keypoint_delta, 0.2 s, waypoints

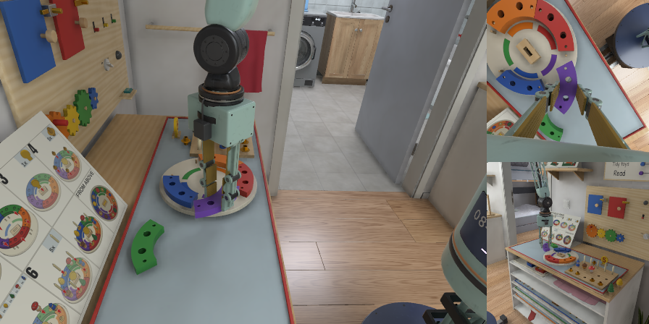R -30 466 603, 0 100 -1, 75 -1 -67, 44. Base. Camera 557, 3 52 85, 100 -6 0

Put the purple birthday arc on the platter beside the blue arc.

R501500527518499506480501498 B500500500
